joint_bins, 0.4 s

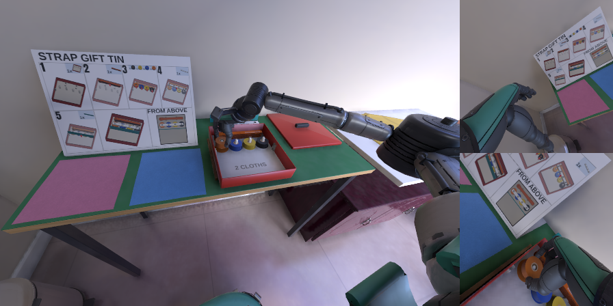R joints 98 59 -86 105 66 -58 37, 599 -199 45, 0 1 -100, 97 26 0, 27, tips 15 17 124, 15 74 126, 7 45 63, -10 42 56, -22 42 51. L joints 104 68 -37 108 82 -111 32, 462 330 349, 0 0 -100, -100 0 0, 96, tips 15 12 123, 21 -106 124, 4 -106 125, -13 -107 122, -28 -104 102. Torso joints 154. Base. Head -22 30. Camera 190 -34 397, 65 -33 -69, -37 -93 9

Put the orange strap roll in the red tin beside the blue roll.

122 127 126 126 122 134 130 32 128 128 128 128 128 128 128 128 128 128 128 128 128 128 128 128 128 128 128 128 128 128 255 128 128 128 128 128 128 128 128 128 128 128 128 128 128 128 128 128 128 128 128 128
